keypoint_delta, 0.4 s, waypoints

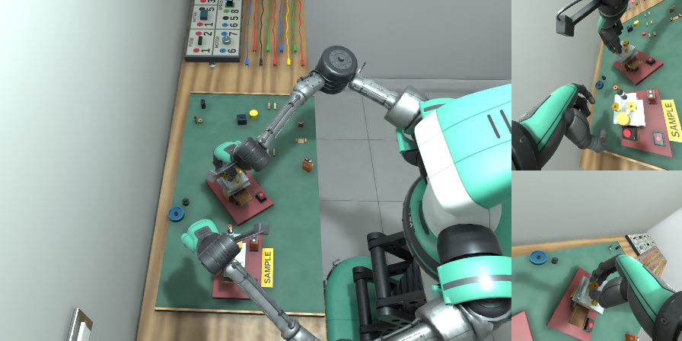R -82 1011 684, -1 100 0, -56 -1 83, 10, tips 14 34 124, 25 59 125, 6 60 125, -10 43 56, -22 42 51. L -108 974 449, 0 100 0, 48 0 -88, 38, tips 15 -10 114, 15 -83 115, 6 -43 74, -10 -41 66, -22 -39 60. Base. Camera 1157, 0 82 57, 100 0 0

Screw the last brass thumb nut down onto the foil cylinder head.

R500498500516499510486499489t499497499i500503499m500503500r500500500l501500501 L500500500502500496498500504t500500500i500500500m500500499r500500500l500500500 B500500500
